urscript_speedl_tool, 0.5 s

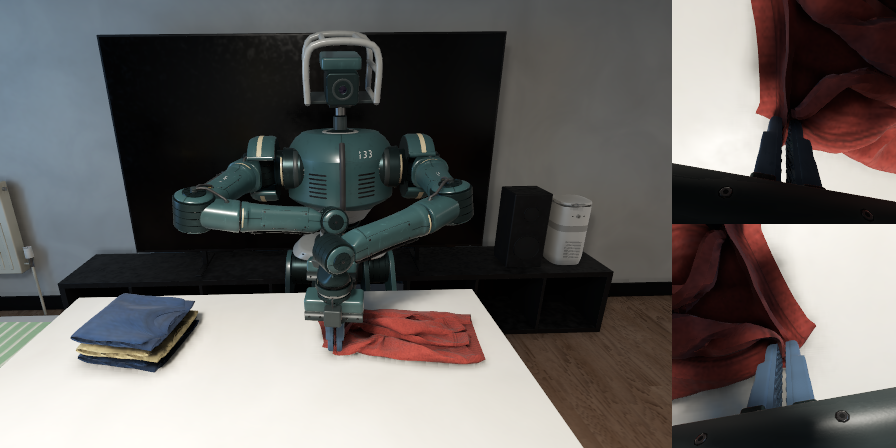R -16 505 836, -3 98 -21, -99 -1 10, 6. L -7 506 707, 1 99 10, 100 0 -9, 6. Base. Camera 1373, 0 33 94, 100 1 0

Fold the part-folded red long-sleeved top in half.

speedl(in_tool([0.007, -0.028, -0.050, 0.02, 0.00, -0.01]), a=5) # right
rq_move(253) # right
speedl(in_tool([0.005, 0.026, -0.049, 0.02, 0.01, 0.02]), a=5) # left
rq_move(238) # left
set_base([0.000, 0.000, 0.000])
